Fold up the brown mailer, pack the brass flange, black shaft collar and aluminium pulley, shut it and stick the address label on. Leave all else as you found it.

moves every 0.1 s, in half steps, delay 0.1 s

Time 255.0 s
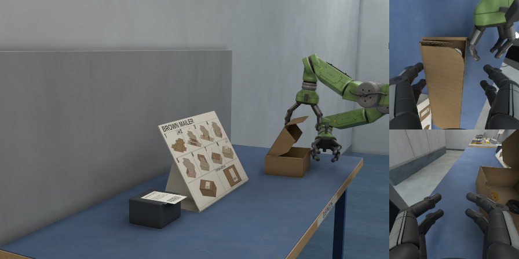C510 R640614747478538410403496522047t519468646i518532647m482531647r482470646e709558759 L617582749491600504592510462115t518564646i518434646m482434646r482564647e664543686

L544546480495500487500i500504501m500503501
L533536484496500489500
L518518490
Li500504501m500503501
L501500498
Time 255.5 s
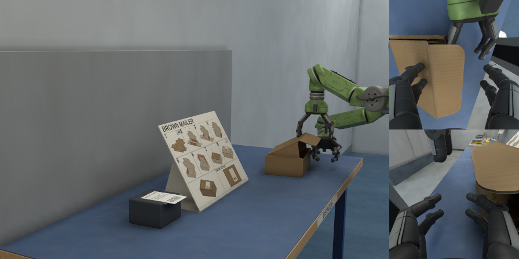C510 R640614747478538410403496522047t519468646i518532647m482531647r482470646e709558759 L627591744500600500593500462113t518564646i518435646m482435647r482564647e668546681

Lm500503500
Lm500503500
hold
R503498499
hold
R503498497
hold
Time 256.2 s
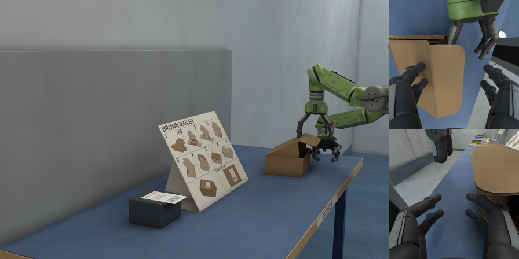C510 R640614747478538410403496522047t519468646i518532647m482531647r482470646e709558759 L627591744500600500593500462112t518564646i518436647m482437646r482564647e668546681

hold
R529496542 L503500499500502500500t500498500i500504500m500504500r500498500
R553492586 L504500502t500492500i500508500m500509500r500492500
R539484608504502495500 L501498503t500488500i500512500m500513500r500488500
R506476613509504489500 L497500503i500513500m500513500r500488500
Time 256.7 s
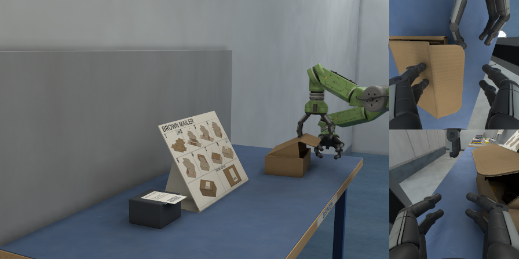C510 R647612758477538411403496523047t519468646i518532647m482531647r482470646e709556762 L627591745500600500592500461104t518560647i518440646m482441646r482560647e668546682

R464470598516506485500 L495500502t500493500i500513500m500513500r500488500
R431470579521510483500 L496500500t500496500i500513500m500513500r500488500
R404470562525510485500 L496500498t500496500i500506500m500506500r500495500
R386470552525510489500 L496500498t500494500i500506500m500506500r500495500
R378472550526512492500 L496500498t500492500i500505500r500496500
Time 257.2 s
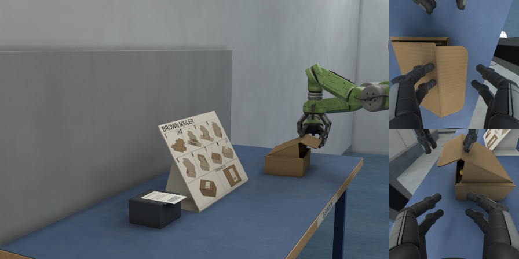C510 R631606782477555420405505530047t519468646i518532647m482531647r482470646e697549777 L626591746500600500592500461079t518549646i518454646m482455646r482545647e667546683

R378476550527512495500 L496500498t500501500i500506500m500506500r500494500
R393480541527510499500 L496500500t500492500i500519499m500519499r500482498
R407488530527508503500 L496500500t500481498i500532494m500532494r500469494
R406506514525506507500 L496498498t500474496i500535491m500534491r500467491
R393526498523504508500 L496498498t500502500i500488501m500487501r500513501
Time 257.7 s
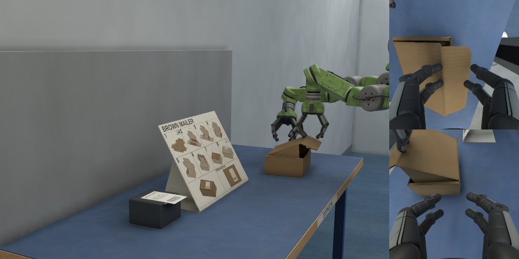C510 R602602794474572435407500538047t519468646i518532647m482531647r482470646e679543786 L624591747500600500592500461041t518533646i518476644m482477644r482522644e666546684

R388536475521504507500 L494496499i500471505m500475505
R393542456517504506500 L491496500i500462506m500466506
R418548430514502504500 L492498499501500503500i500473500m500480501r500512501
R445550409510502502500 L496498500502500505500t500502500i500495499m500489499
R466542410 L501496498502500505500i500506499
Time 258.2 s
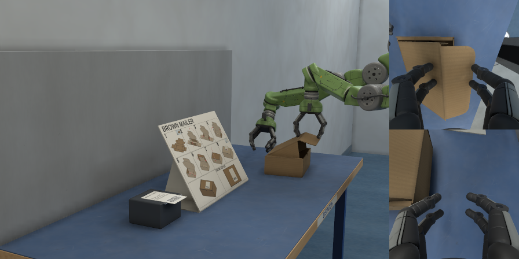C510 R576614783471579445408492538047t519468646i518531647m482531647r482470646e660539784 L622591747499600500592501461075t518540646i518449647m482454647r482540646e665545684

R479526425 L501494498503500503500i500510500m500498500
R493514444 L500496500503500503500m500505500
R505510460e511526476 L500498500502500505500i500506500m500507500
R505504478e510520487 Li500505500m500507500
R504502491500500500500
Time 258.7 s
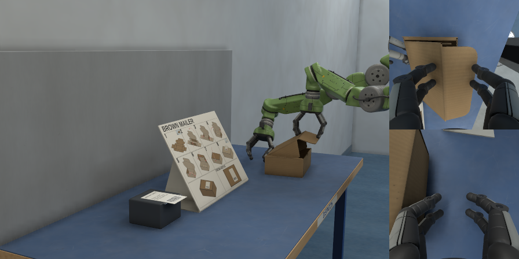C510 R572620768470579447408491539047t519469646i518531647m482531647r482470646e658544774 L621590747494600502592506462067t518541646i518458646m482456646r482541646e666546684

Rt500500501 Li500501500
R503498497
Rt499500501 Li500500501
hold
hold
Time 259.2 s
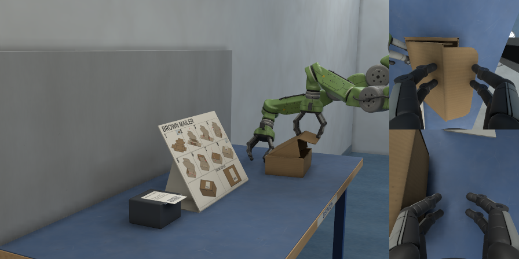C510 R572620767470579447408491539047t518469647i518531647m482531647r482470646e659545774 L621590747494600502592506462066t518541646i518459647m482458646r482541646e666547684

hold
Rt501500499 L503500497
hold
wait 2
Re489476504 L496504498505500513500
L491510500511500525500
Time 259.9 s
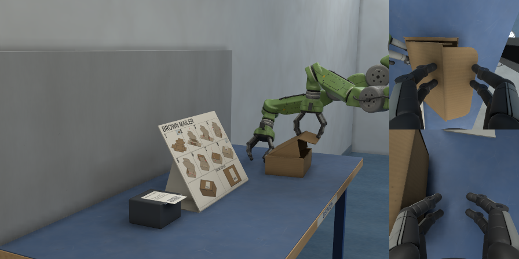C510 R572620767470579447408491539046t519469646i518531647m482531647r482470646e659545774 L621590747493600503592508462066t518541646i518459647m482458646r482541646e667547683

L488516503512500527500
L482520505510500522500
L474520510
L468520512499500497500r500497500
Rt499499500 L467516514492500483500
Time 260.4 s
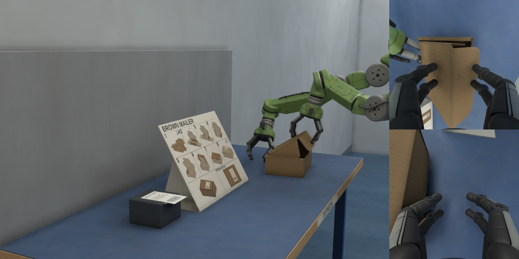C510 R572620767470579447408491539046t519470646i518531647m482531647r482470646e658542774 L615595749477597509589525463067t518542646i518459647m482458646r482543646e670554680

Rt499499501 L471510511491500476500i500502499m500502500
L481502507494500484500t500494500i500507499m500507500r500492500
Lt500492500i500509499m500510500r500489500
Rt500499500 Li500507500m500508500
Lr500491499
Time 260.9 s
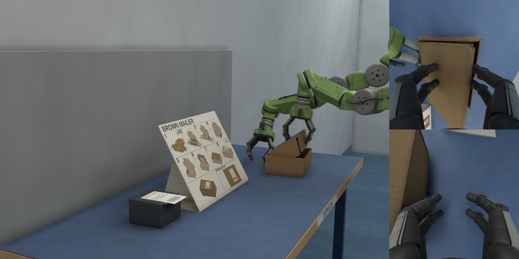C510 R572620767470579447408491539047t518469647i518531647m482531647r482470646e658543774 L610596752489599504592512462063t518540647i518462646m482462646r482541647e662549688

Li500507500
Lt500498499i500505500m500504499r500496499
Lt500500499i500503500m500502500r500499500
Li500501500m500501500r500501500
Rt501500499e492480503 L506508496502500501500t500501500m500499500r500501500
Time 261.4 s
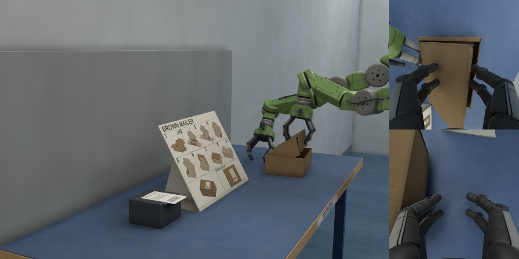C510 R572620767470579447408491539047t518468647i518531647m482531647r482470646e658543774 L610596752488599505592512462062t518540646i518462646m482462646r482540647e662550687

L512518492504500511500i500499500
L519526491506500516500m500499500r500499500
L523528488504500511500t500499500r500499500
L520524489t500498500i500502501m500502500r500497500
L511516494t500495500i500509500m500509500r500493500
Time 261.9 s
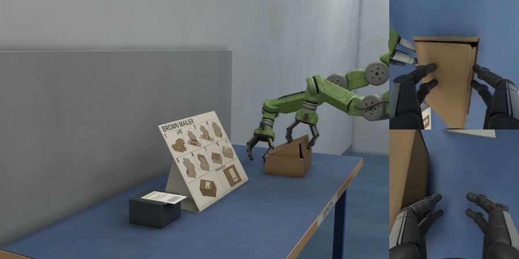C510 R572620767470579447408491539046t519469646i518531647m482531647r482470646e657540774 L614601750480598508590522463068t518542646i518458646m482458646r482543647e668554682

Lt500494499i500511499m500510499r500491499
hold
Rt500500501 Li500508499m500507499r500494499
Lt500498500i500506500m500505500r500496500
L506502496i500505500m500504500r500497500
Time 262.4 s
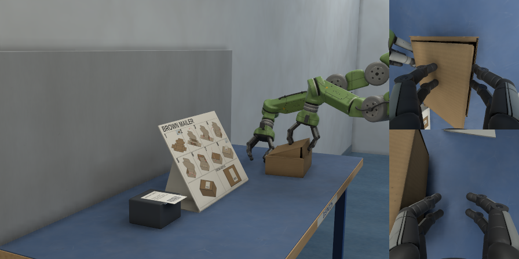C510 R572620767470579447408491539047t519468647i518531647m482531647r482470646e657540774 L614602750480598508590522463064t518540646i518460646m482460646r482540646e668555681

L517502492498500495500t500499500i500504500m500503500r500498500
L531502485495500491500t500501500i500501500m500501500r500501500
L542504480493500486500t500504500i500498500m500498500r500504500
L547504480492500483500i500497500m500497500
L544506480491500481500i500497500m500498500
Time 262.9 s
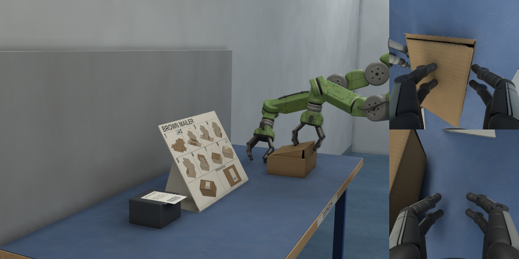C510 R572620767470579447408491539047t519469647i518531647m482531647r482470646e657540774 L621602747486599505591515462067t518541646i518458646m482457646r482541647e670554679

L536512483490500478500
L525518489493500481500m500502500
L511522494m500503500
L506518496500500496500
L503508497499500497500
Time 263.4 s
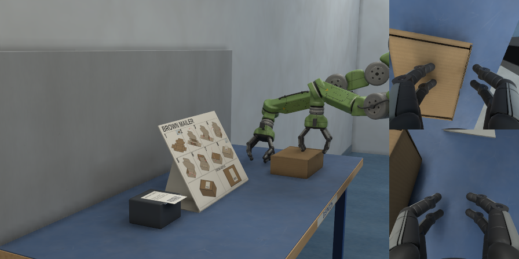C510 R572620767470579447408491539047t519469647i518531647m482531647r482470646e657540774 L627607745499600500592501461072t518543646i518455646m482456646r482543647e670552679

L503504497i500502501
Lm500502501
Li500503501
Li500504501
Rt500503500i500498500m500498500r500501501 L503502497t500498500i500503500m500503500r500498500
R497492507t500506500i500495500m500495500r500504501 L503484497t500492500i500508500m500507500r500493500
R489486519 L502458496t500488500i500512500m500512500r500488500
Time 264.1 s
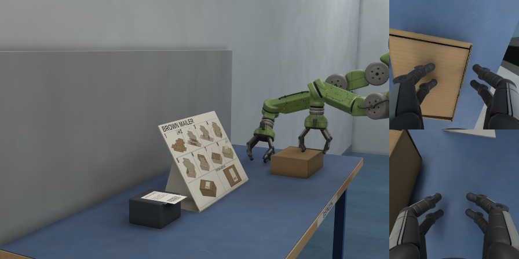C510 R572620767470579447408491539046t519469647i518531647m482531647r482470646e657540774 L628606744499600500592501462072t518543646i518455647m482457647r482542647e670552679

R495468540t500504500i500495500m500495500r500505500e489482524 L489434482501500503500t500488500i500512500m500512500r500488500
R510452560t500505499i500494499m500494499r500507499e509494528 L473428457503500508500t500488500i500512500m500512500r500488500
R524440573505500498500t500501500i500499500m500499500r500502500e521500527 L457442430505500513500t500489500i500512500m500512500r500488500
R534434575511500496500i500499500m500499500e511500514 L443466408508500517500t500499500i500503499m500503499r500498499e517516448
R540432571521502492500r500499500 L435486396509500519500t500492498i500513497m500514497r500487497
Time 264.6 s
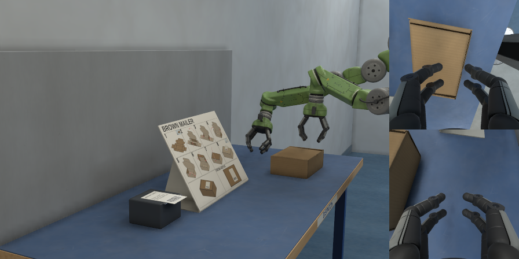C510 R572611781470580448408491539031t519477647i518524646m482524646r482477647e657538780 L622592736494600503592507462038t518525646i518471647m482473647r482527647e671548674

R541432565530504487500 L432498394506500520500t500497500i500503500m500504500r500497500
R528454544523502488500e510482498 L430502393505500522500i500504501r500497501
R512482517510500493500e497478501 L429504391507500523500t500498500i500504500m500504500r500497500
R504498502503500497500 L429504391507500523500t500489496i500518494m500518494r500483494
L430504393507498523500t500500501i500501500m500499500r500501500
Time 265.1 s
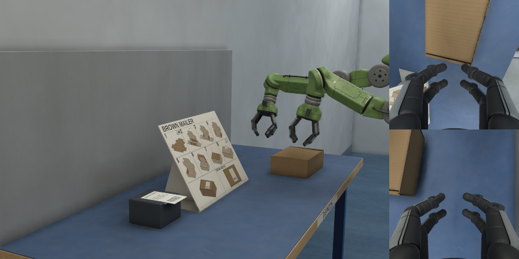C510 R580598795476590464408491539033t519476647i518525646m482524646r482476647e663536781 L603591708476596511589526463026t518520646i518479646m482480646r482520646e678556661

R501498498500500500500 L432502394507498523500
L434502395507500523500r500510503
L432502394507500523500
L432502394507500523500t500501500r500501501
L432502394507500523500
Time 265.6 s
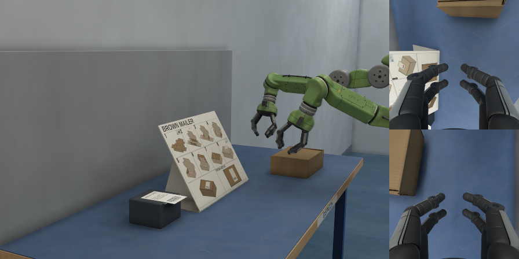C510 R580598795476590464408491539033t519476647i518525646m482524646r482476647e663536781 L583592680458589519582546466024t518520647i518480646m482480646r482520646e681562659

L432502394507498523500i500499500
L432502394507498523500
L432502394507498523500
L433502392505498522500
L432504394505500522500
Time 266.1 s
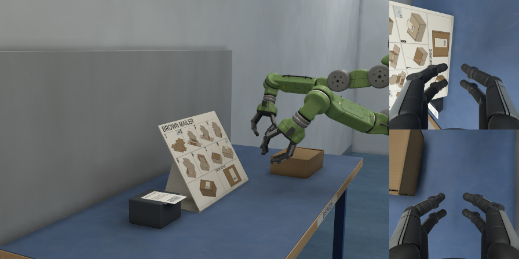C510 R580598795476590464408491539033t519476647i518525646m482524646r482476647e663536781 L563592652442577526571563470025t518521647i518479646m482479646r482521647e672565655

L432504394507500523500
L432506394507498523500
L434508395507498523500
L434510395507498523500
L434510395508498521500
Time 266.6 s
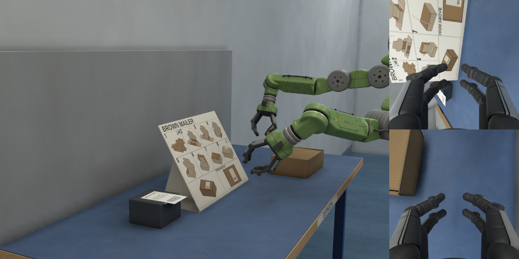C510 R580598795476590464408491539033t519476647i518525646m482524646r482476647e663536781 L544594624429562532557578475025t518521647i518479646m482479646r482521647e655564642

L435510398506498520500
L457506430504496515500
L486500472
hold
hold
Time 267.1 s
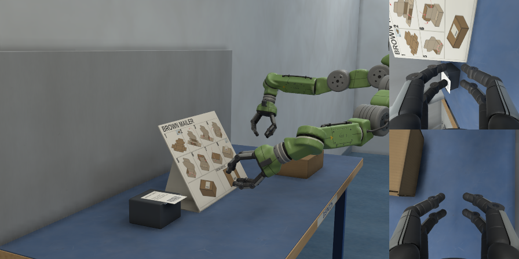C510 R579598794476590464408491539033t519476647i518525646m482524646r482476647e663536781 L530597603421550535546587481025t518521647i518479646m482479646r482521647e642557628

hold
hold
L500500500
hold
L501498503
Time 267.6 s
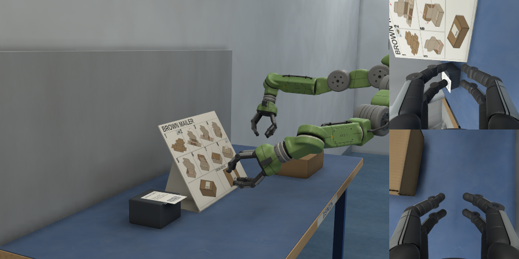C510 R580598795476590464408491539033t519476647i518525646m482524646r482476647e663536781 L530596604420550534546587481025t518521647i518479646m482479646r482521647e642558628

hold
hold
hold
B500502499
B502509498
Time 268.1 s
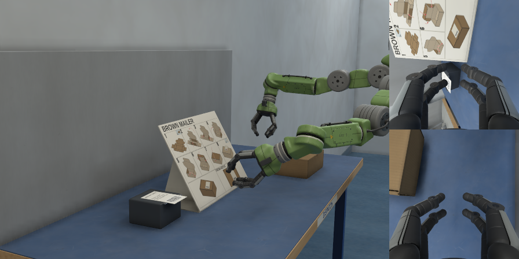C510 R580598795476590464408491539033t519476647i518525646m482524646r482476647e663536781 L530596604420550534546587481025t518521647i518479646m482479646r482521647e642558628

B505520495
B507531491
B509540489
B511547488
B512551486
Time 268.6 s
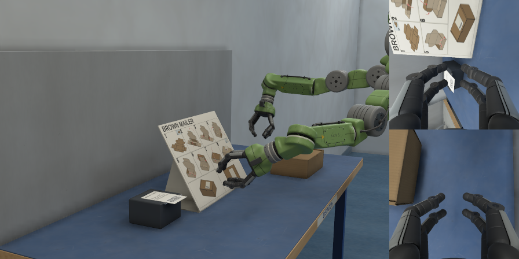C510 R575598789475590464409491541033t519476647i518525646m482524646r482476647e657536772 L521596599421550535545587479025t518521647i518479646m482479646r482521647e633558620

R503498499 B512552485
B511550486
B510546488
B509539489
B507530491
